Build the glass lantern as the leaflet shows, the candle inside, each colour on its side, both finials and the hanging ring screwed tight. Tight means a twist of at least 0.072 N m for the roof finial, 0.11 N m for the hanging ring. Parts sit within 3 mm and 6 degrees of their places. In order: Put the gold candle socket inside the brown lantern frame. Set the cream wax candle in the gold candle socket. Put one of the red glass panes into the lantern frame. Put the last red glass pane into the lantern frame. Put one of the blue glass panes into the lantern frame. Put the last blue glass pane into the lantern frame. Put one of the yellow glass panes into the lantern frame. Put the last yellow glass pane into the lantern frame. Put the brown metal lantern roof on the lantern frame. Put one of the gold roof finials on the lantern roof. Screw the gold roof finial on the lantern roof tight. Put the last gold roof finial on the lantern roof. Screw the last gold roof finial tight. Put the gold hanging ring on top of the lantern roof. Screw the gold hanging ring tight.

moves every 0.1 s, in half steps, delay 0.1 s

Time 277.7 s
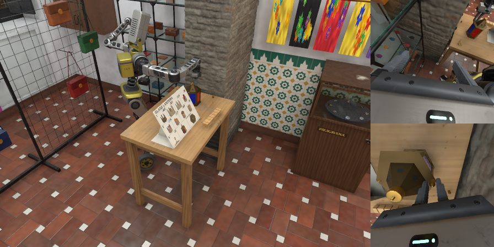C536 R525770758500600500515500599020e481721700 L407706883576563485474509404110e314720880

R500500500500396500500
R500500500500412500500
R500500500500452500500
hold
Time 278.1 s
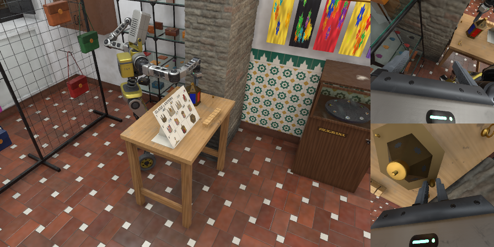C536 R525770758500600500447500585020e481721700 L407706883576563485474509404110e314720880

hold
hold
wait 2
R500502500
hold
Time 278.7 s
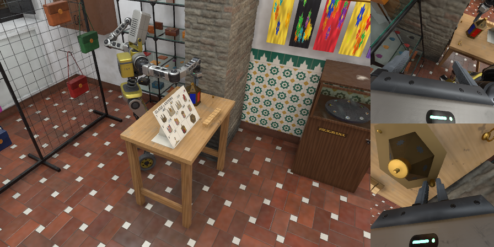C536 R525770758500600500447500585020e481721700 L407706883576563485474509404110e314720880

hold
hold
R500500500500500500480
hold
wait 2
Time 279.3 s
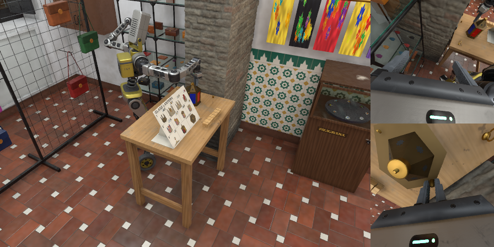C536 R525771758500600500447500585014e481721700 L407706883576563485474509404110e314720880

R500500500500516500500
R500500500500558500500
R500500500500592500500
R500500500500602500500
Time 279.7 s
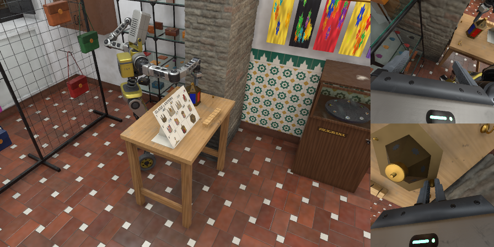C536 R525771758500600500474500597014e481721700 L407706883576563485474509404110e314720880

R500500500500604500500e503494499
R500500500502604501500
R500500500502604501500
R500500500500606500500
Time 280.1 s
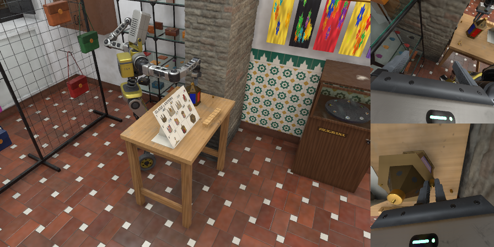C536 R525771758500600500541500591014e481721700 L407706883576563485474509404110e314720880

R500500500500606500500
R500500500500604500500
R500500500500604500500
R500500500500606500500e499496497
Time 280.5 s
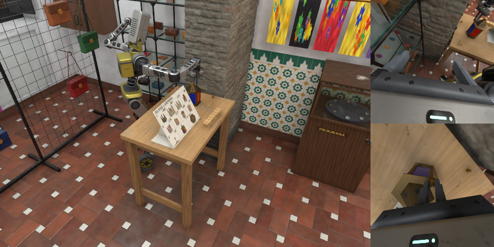C536 R525771758500600500594500533014e482721700 L407706883576563485474509404110e314720880

R500500500500606500500
R500500500500606500500
R500500500503604499500
R500500500503604499500
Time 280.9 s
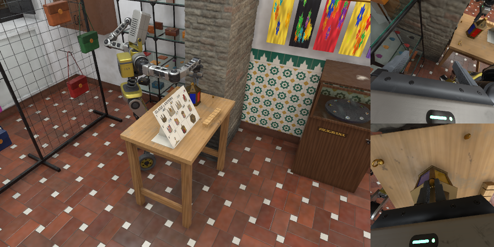C536 R525771758500600500584500446014e481721700 L407706883576563485474509404110e314720880

R500500500500606500500
R500500500500606500500e501494498
R500500500500604500500
R500500500502604501500
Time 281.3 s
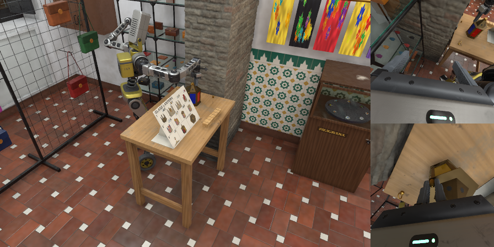C536 R525771758501600500530500404014e481721700 L407706883576563485474509404110e314720880

R500500500502606501500
R500500500502606501500
R500500500500604500500
R500500500500604500500
